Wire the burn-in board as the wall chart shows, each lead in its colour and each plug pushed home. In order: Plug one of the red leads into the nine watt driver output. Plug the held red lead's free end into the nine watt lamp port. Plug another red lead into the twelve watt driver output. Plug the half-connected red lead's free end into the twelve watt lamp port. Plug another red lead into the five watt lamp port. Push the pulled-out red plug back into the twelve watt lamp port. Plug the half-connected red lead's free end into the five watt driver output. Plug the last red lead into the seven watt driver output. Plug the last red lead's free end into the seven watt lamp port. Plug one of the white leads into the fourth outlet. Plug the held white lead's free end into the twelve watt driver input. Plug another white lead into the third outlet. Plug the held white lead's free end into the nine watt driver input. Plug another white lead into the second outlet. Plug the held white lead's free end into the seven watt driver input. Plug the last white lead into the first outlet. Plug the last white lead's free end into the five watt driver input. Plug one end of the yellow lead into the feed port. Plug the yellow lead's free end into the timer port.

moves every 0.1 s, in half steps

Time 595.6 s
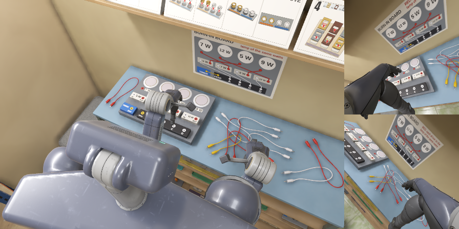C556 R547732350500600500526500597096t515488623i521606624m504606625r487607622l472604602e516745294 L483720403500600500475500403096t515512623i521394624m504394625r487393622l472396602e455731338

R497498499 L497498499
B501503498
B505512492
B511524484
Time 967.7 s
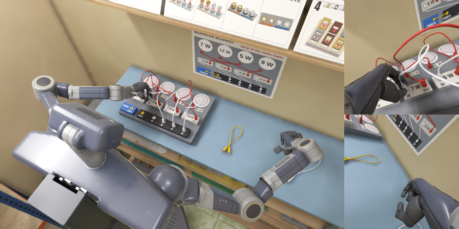C556 R599779383500600500499500600006t518532607i518562608m506544574r490540566l478539560e542746313 L443775464527596502463512408003t513464624i525444626m506447625r490457556l478458551e343709433

L497510499500500500500
Lt503488497m500504499
Lt503487496i498510497m500504498
Lt503486496i497511497m500505498
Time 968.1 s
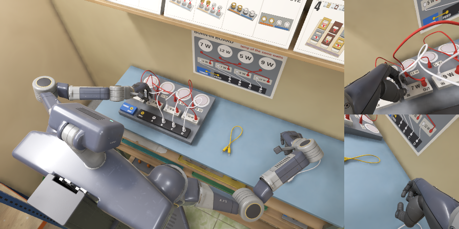C556 R599779383500600500499500600006t518532607i518562608m506544574r490540566l478539560e542746313 L443776464527596502463512408003t513463624i525444627m506447625r490457556l478458551e343709433

L499504498i497511496
Lt503485495
Lt503484495i497512496m499506497
L499506498t504478492i496514495m499509496
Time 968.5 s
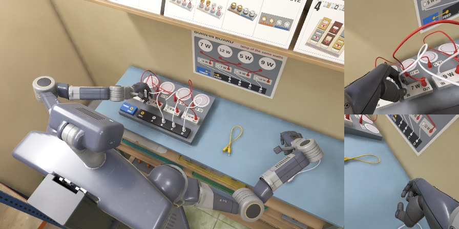C556 R599779383500600500499500600006t518532607i518562608m506544574r490540566l478539560e542746313 L443776464527596502463512408002t513463624i525445627m506447625r490457556l478458551e343710433

L498512497t504477491i496515494m499509495
L498514497
L499516498
L499516498
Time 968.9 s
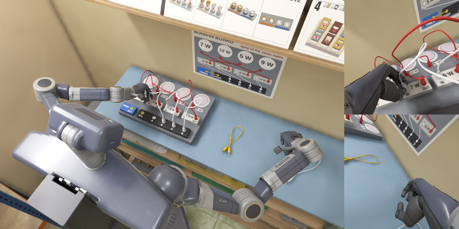C556 R599779383500600500499500600006t518532607i518562608m506544574r490540566l478539560e542746314 L443777464527596502463513408000t513461624i526445627m506451623r490457556l478458551e343711433

L499518498
R498498501 L498518501
L498516501
L498518501
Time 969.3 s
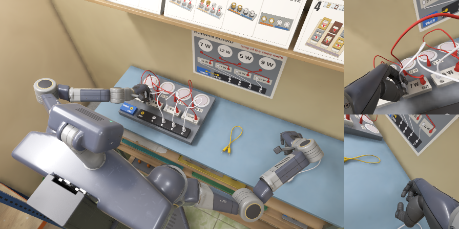C556 R599779383500600500499500600006t518532607i518562608m506544574r490540566l478539560e542746314 L443778464528596502463513408000t513461623i527445627m506452622r490457556l478458551e343712433

hold
hold
L498512501
L498506501
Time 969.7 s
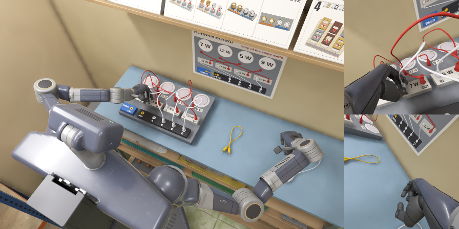C556 R599779383500600500499500600006t518532607i518562608m506544574r490540566l478539560e542746314 L443778463527596502463513408000t513460623i527445627m506452622r490457556l478458551e343712433

L498500501e505490504
L498498501e504490502
hold
hold
hold
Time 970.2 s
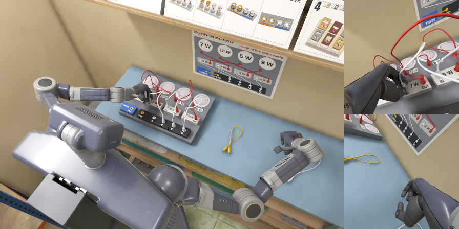C556 R599779383500600500499500600006t518532607i518562608m506544574r490540566l478539560e542745313 L443778463527596502463512408000t513461623i527445627m506452622r490457556l478458551e343711433

Le492528495
Le488562488
Le487580482
Le492582479
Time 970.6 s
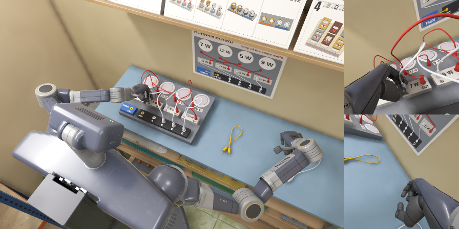C556 R599779383500600500499500600006t518532607i518562608m506544574r490540566l478539560e542746313 L443778463527596502463512408000t513461623i527445627m506452622r490457556l478458551e341722431

Le500582477
Le502584473
Le510582470
Le516580469
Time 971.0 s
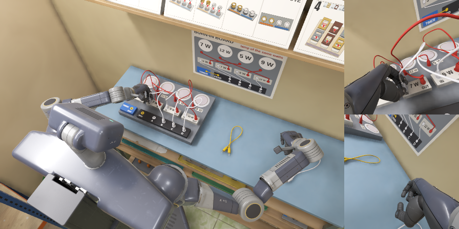C556 R599779383500600500499500600006t518532607i518562608m506544574r490540566l478539560e542745313 L443778463527596502463512408000t513461623i527445627m506452622r490457556l478458551e341739425

Le523578468
Le526576466
Le532572464
Le537568464
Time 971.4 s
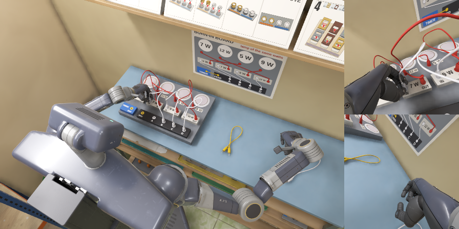C556 R599779383500600500499500600006t518532607i518562608m506544574r490540566l478539560e542746313 L443778463527596502463512408000t513461623i527445627m506452622r490457556l478458551e346756418

Lt505481493i494514495m500503499e534556468
L500498500t504490497i496507497m500497501r500501502l500501501
L501498497t503505500i498497499m500487503r500502507l501502505
L497498499t502513501i500491499m500483503r500502508l501502508
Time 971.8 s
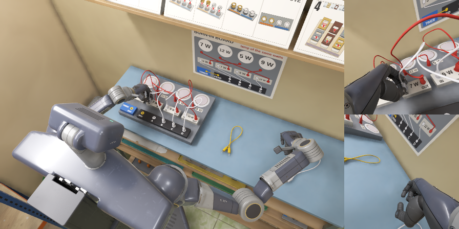C556 R599779383500600500499500600006t518532607i518562608m506544574r490540566l478539560e542746314 L443778463527596502463512408000t513461624i525443627m506451622r490458557l478459551e351763414

L490494503t502514501i500487499m501480503r500501507
L473482509i499491498r500501506
L459470509t500503500i499496499m500496500r500500504l500500502
L456466494i499501500m500501500
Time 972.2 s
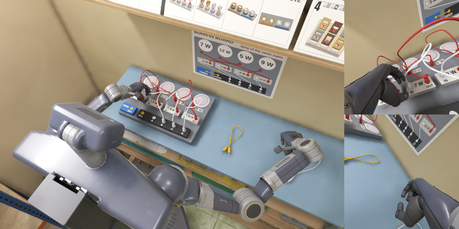C556 R599779383500600500499500600006t518532607i518562608m506544574r490540566l478539560e542746313 L438775465527596502463512408028t515474624i524431625m506431625r490460567l479461559e348762412

L458470469500502500500
L457474440496508498500r500500499
L453472421491516496500
L449456416483532491500e450486455
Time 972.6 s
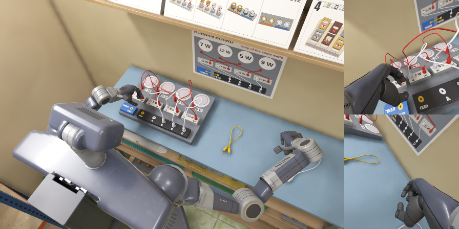C556 R599779383500600500499500600006t518532607i518562608m506544574r490540566l478539560e542746313 L429768453529596498458510410026t515474624i524433625m506433625r490460567l479461560e340763404

L449442419476546487500r500500499
L452444428473552486500
L462456441475550485500
L477472462481538488500
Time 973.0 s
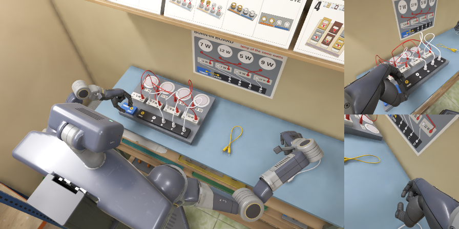C556 R599779383500600500499500600006t518532607i518562608m506544574r490540566l478539560e542746314 L419757436532590470429502429026t515474624i524433625m506433625r490460566l479461560e332758398

L489488481487524494500
L496496493493512497500
hold
hold
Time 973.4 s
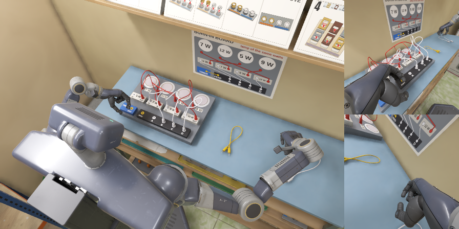C556 R599779383500600500499500600006t518532607i518562608m506544574r490540566l478539560e542746314 L418755433531587461422500437026t515474624i524433625m506433625r490460566l479461560e332758399

L497500499
hold
L494500501 B500498500
L492500502 B500497500
L492500502 B500495500
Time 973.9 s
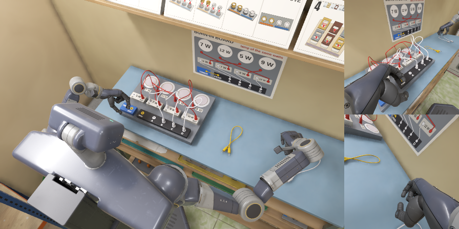C556 R599779383500600500499500600006t518532607i518562608m506544574r490540566l478539560e542746313 L417755434531587461422500437026t515474624i524433625m506433625r490460566l479461560e332758398

L489498504 B500494500
L485498507 B500492500
L484500508 B500491500
L481500507 B500490500
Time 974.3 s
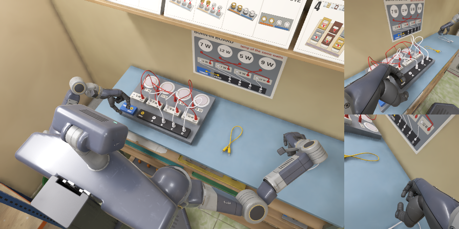C556 R602779381500600500499500600006t518532607i518562608m506544574r490540566l478539560e545746312 L417755434532587461422500437026t515474624i524433625m506433625r490460566l479461560e335758395

L479498508 B500489499
L477498512e491492496 B500488499
L477500512 B500487500
L474500511 B500486500
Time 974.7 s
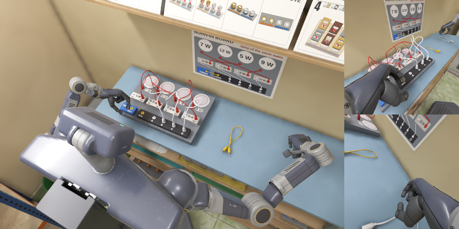C556 R607779378500600500500500600006t518532607i518562608m506544574r490540566l478539560e550746309 L417755434531587461422500437026t515474624i524433625m506433625r490460566l479461560e338757392

L472500512 B500485500
L473500514 B499485500
L473498514 B499485499
L471498513 B500484499
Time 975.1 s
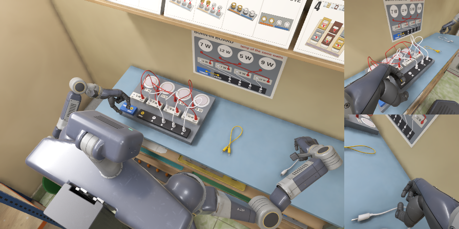C556 R613779374500600500500500600006t518532607i518562608m506544574r490540566l478539560e556746305 L418755434531587461422500437026t515474624i524433625m506433625r490460566l479461560e343757387

L469500514 B500484500
L472500515 B500484500
L471498513e490488499 B500484499
L471500513 B500484499
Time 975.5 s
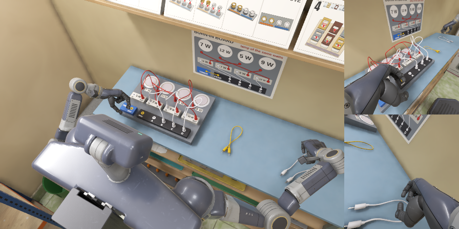C556 R619779371500600500500500600006t518532607i518562608m506544574r490540566l478539560e562746301 L418755434531587461422500438026t515474624i524433625m506433625r490460566l479461560e348755383

L471500513 B500484500
L472498512 B500485500
L475500513 B500486500
L475500513 B500487500
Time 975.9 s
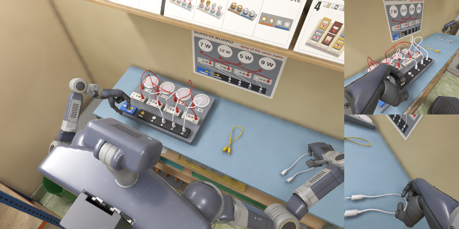C556 R625779367500600500500500600006t518532607i518562608m506544574r490540566l478539560e568746298 L418755433531587461422500438026t515474624i524433625m506433625r490460566l479461560e353754380

L477500512 B500488500
L477500509 B500489499
L479500508 B499489499
L484498508 B499490500
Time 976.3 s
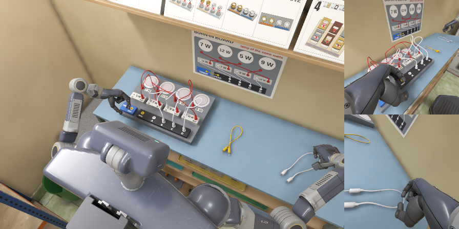C556 R630779364500600500500500600006t518532607i518562608m506544574r490540566l478539560e572746295 L418755434531587461422500438026t515474624i524433625m506433625r490460566l479461560e357753378

L487498506 B500492500
L487500506 B500494500
L489502505 B500495500
L492500502500498500500 B500496500
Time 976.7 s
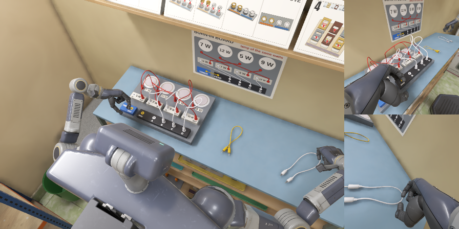C556 R633779363500600500500500600006t518532607i518562608m506544574r490540566l478539560e575746294 L418755433531587461422500438026t515474624i524433625m506433625r490460566l479461560e359752377

L494498501
hold
hold
R497500499
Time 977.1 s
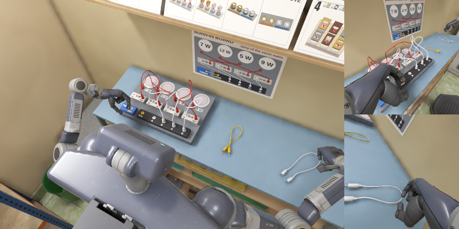C556 R633779362500600500500500600006t518532607i518562608m506544574r490540566l478539560e575746293 L418755433531587461422500437026t515474624i524433625m506433625r490460566l479461560e360752376

R497512499
R496528500
R494550501500498500500
R493566504
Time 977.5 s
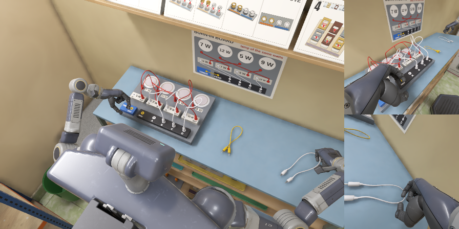C556 R632786363500600500499500600006t518532607i518562608m506544574r490540566l478539560e574748294 L418755433531587461422500437026t515474624i524433625m506433625r490460566l479461560e360752376

R491566505
R492554502500498500500
R496534500
R497518499
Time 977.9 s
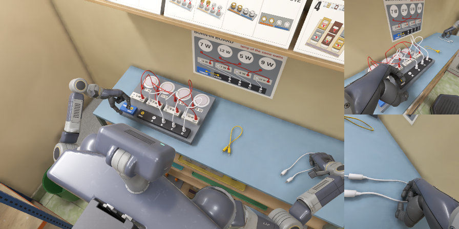C556 R631798364500600500498500600006t518532607i518562608m506544574r490540566l478539560e571753296 L418755433531587461422500437026t515474624i524433625m506433625r490460566l479461560e360752376

R499508498
hold
hold
Rt500504500i500496500
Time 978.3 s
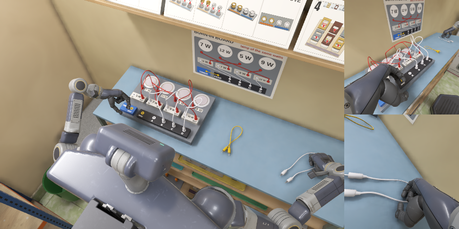C556 R631798364500600500498500600006t518532607i518562608m506544574r490540566l478539560e571753296 L418755433531587461422500437026t515474624i524433625m506433625r490460566l479461560e360752376

Rt500505500i500495500
hold
Ri501495501
Rt500501500
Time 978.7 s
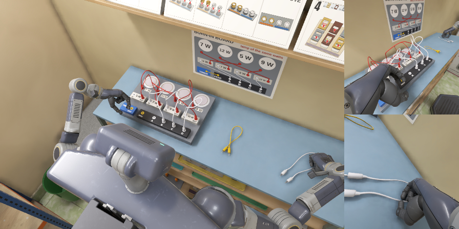C556 R631798364500600500498500600000t518537607i519556608m506544574r490540566l478539560e571753296 L418755433531587461422500437026t515474624i524433625m506433625r490460566l479461560e360752376

Rt500501500i501495500
Rt500502500i500495500
Rt500503500i500495500
Rt500504500i500496500
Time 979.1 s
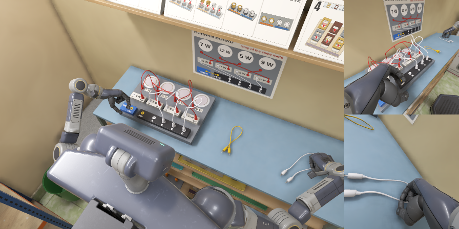C556 R631798364500600500498500600000t518538607i519552608m506544574r490540566l478539560e571753296 L418755433531587461422500437026t515474624i524433625m506433625r490460566l479461560e360752376

Rt500505500i501496499
Rt500501499i500499499
Rt500504497i501496497m500500499r500500499l501500499
Rt500507495i501493495m500500497r500500497l501500497
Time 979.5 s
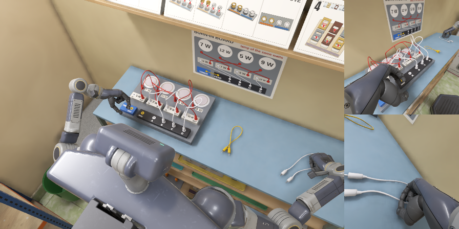C556 R631798364500600500498500600000t518538607i519552608m506544574r490540566l479539560e571753296 L418755433531587461422500437026t515474624i524433625m506433625r490460566l479461560e360752376

Rt501509495i502492495
Rm500500497r500500497l501500497
Rm500500497r500500497l501500497
R498496497m500500497r500500497 Lt500497500i500502500m500501500
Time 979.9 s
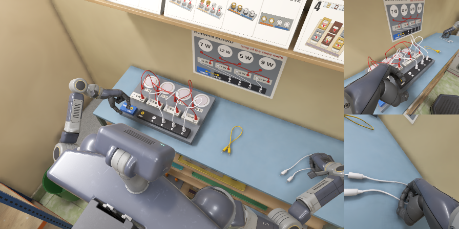C556 R631798364500600500498500600000t518538607i519551608m507544570r490540562l479539556e571753296 L418755433531587461422500437026t515474624i524433625m506433625r490460566l479461560e360752376

R498482497m500500497r500500497l500500498 Lt501493498i499504499m500503499r500500498l500500498
R499456498m500500497r500500497l500500498 Lt500498500i500502500m500501500r500500499l500500499
R499424498m500500497l500500498e517472490 L501498495t500502500i500499500r500500501
R495400499m500500497r500501498l500501498e520464487 L512498485500502500500r500500501l500500501
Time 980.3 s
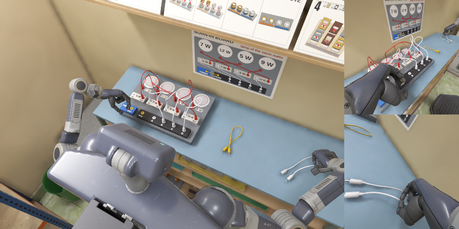C556 R631786364500600500498500600000t518538607i519551608m507544566r491540559l479539553e573750294 L418755433531587461422500437022t515471624i524434625m506434625r490460566l479461559e360752376

R488380500503496501500m500500497e521460492 L529500475
R478372502505492501500r500501499e522456494 L551500462500504500500
R467370504507486500500m500501498r499501499l500501499 L574500445500508500500
R454370505510480501500 L591500438500510500500
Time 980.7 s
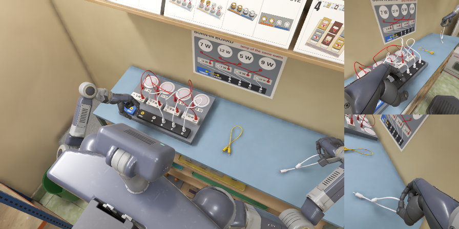C556 R626761365500600504492496600000t518538607i519551608m507544563r490541557l479540552e577741292 L429755425530587460420500440024t515473624i524434625m506434625r490460566l478461560e362755376

R442370505515474502500r499501499l500501499 L598498438499508498500e519514516
R430370508519466505500r500501499 L603498439499508498500e521508527
R417370511521460508500r500502499 L603500439500510500500e526506538
R405372513523456511500e514458522 L603500439502510499500e532502548
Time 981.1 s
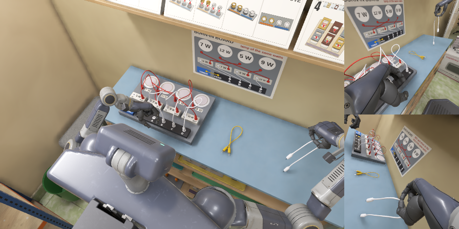C556 R608729368493598519465480591000t518538607i519551608m507545563r490543556l478541551e581733294 L455755410526587458415499447024t515473624i524434625m506434625r490460566l478461560e367758382

R394376515524454513500e513448511 L604500441501508497500e539500556
R382390518523452514500e510454508 L604498441499506498500e549494564
R372412520522452517500e504482526 L602498440500506500500e559490569
R366442523521454520500e498514543 L603500442e570486572
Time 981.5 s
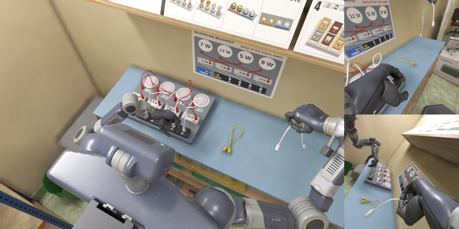C556 R581707372475592530438461569000t518539607i519551608m507545563r490543556l478541551e583724298 L479755396523587456412499452024t515473624i524434625m506434625r490460566l478461560e378756396

R366472523518454522500e491538550 L606500443e582484572
R374490523516454523500e486546553 L607502449e595484566
R383496523515458524500e482548555 L610508461e604486556
R392500519513464520500e480544552 L606514482e597488539
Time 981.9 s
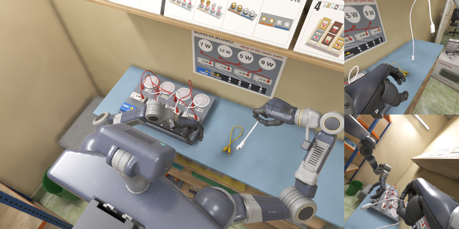C556 R553704377452583527428444541000t518539607i519551608m507545563r490543556l478541551e580733309 L503756386523587456412499452024t515473624i524434625m506434625r490460566l478461560e399752411

R404500516509470518500e480536545 L596522507e579492522
R418500515506476513500e482528539 L579530534e554498512
R428500513504484510500e484522531 L558534553e533502504
R439500511502490508500e487516522 L542532561e519502500
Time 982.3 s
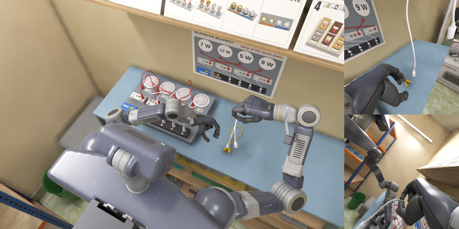C556 R536704380441577522427437527000t518539607i519551608m507545563r490543556l478541551e576739317 L520763394523587456412499452024t515473624i524434625m506434625r490460566l478461560e412751415

R452500506 L531528558e513500502
R464498503501498502500 L521520546
R478498502 L512512530
R488500500 L505506516
